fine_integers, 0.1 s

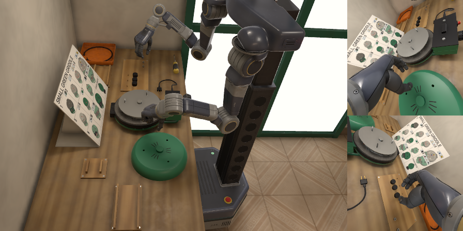R 388 -336 163, 0 1 -100, 79 61 1, 28, tips 15 25 124, 24 68 125, 7 68 125, -10 40 66, -22 39 60. L 395 173 142, 1 -1 -100, -53 85 -1, 41, tips 15 -19 124, 24 -74 125, 6 -75 125, -10 -40 66, -21 -39 59. Base. Camera 544 1090 1092, -17 -70 -69, -98 17 8
38764,-33571,16269,13787,28227,102,2776,1497,2535,12424,2395,6802,12472,664,6821,12500,-993,4018,6609,-2165,3856,5982,39537,17260,14214,-8620,30143,-120,4060,1518,-1908,12436,2355,-7444,12536,588,-7492,12513,-963,-4024,6620,-2142,-3926,5945,0,0,0

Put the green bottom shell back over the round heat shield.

38760,-33557,16279,13786,28224,92,2791,1510,2519,12427,2392,6764,12469,667,6825,12497,-996,4024,6598,-2142,3857,5983,38425,21931,12175,-8506,30230,61,4098,1512,-1928,12435,2357,-7441,12505,584,-7445,12528,-963,-4029,6552,-2123,-3928,5956,0,1,-2
